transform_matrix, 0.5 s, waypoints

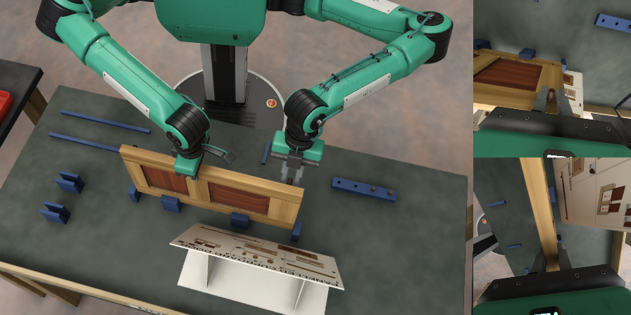R 635 32 253, 0 0 -100, 99 -16 0, 21. L 631 261 258, 28 -4 -96, 15 99 0, 20. Base. Camera 1111 188 1244, -47 -6 -88, -11 99 -1
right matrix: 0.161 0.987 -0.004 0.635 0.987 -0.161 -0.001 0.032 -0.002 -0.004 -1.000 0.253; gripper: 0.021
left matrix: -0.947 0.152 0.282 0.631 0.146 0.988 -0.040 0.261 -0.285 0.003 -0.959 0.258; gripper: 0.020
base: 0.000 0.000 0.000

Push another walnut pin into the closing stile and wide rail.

right matrix: 0.157 0.988 -0.001 0.635 0.988 -0.157 -0.001 0.032 -0.001 0.000 -1.000 0.248; gripper: 0.000
left matrix: -0.946 0.150 0.286 0.613 0.145 0.989 -0.039 0.265 -0.289 0.005 -0.957 0.257
